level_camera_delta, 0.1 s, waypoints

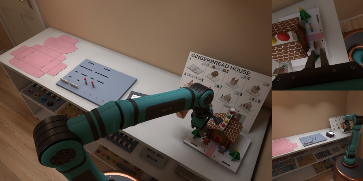R 271 851 539, 20 97 -16, -63 0 -78, 16. Camera 959, -3 72 69, 100 5 0

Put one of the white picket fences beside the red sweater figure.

R431479515
